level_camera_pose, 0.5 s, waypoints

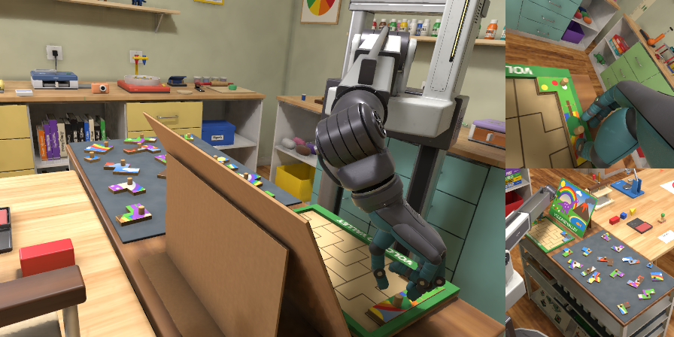R 237 309 418, -4 100 -2, 96 3 -27, 25, tips 14 29 122, 24 69 123, 6 67 123, -9 31 78, -18 32 70. Base. Camera 360, 3 34 94, 100 -9 0
R559577354496600498596503473025t500500500i500500500m500500500r500500500l500500500 B500500500

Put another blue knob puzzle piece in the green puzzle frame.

R547571376496600499594503465024i500499500r500501499l501500501
